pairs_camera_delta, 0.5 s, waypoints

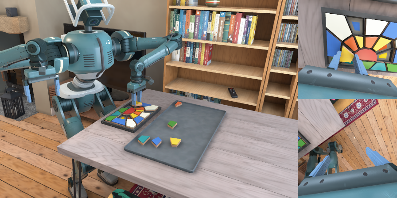R -447 -14 1062, -2 92 39, -74 25 -63, 110. L -69 15 1408, -2 92 40, -56 32 -77, 39. Base. Camera 621, 2 -92 -39

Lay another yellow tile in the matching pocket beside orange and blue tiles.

R: position x=+0 y=+0 z=+0 | L: position x=+0 y=+16 z=+8 rotation rx=+0.0 ry=-0.1 rz=-0.1 grip=-10 | base forward=+0 left=+0 turn_left=+0.0
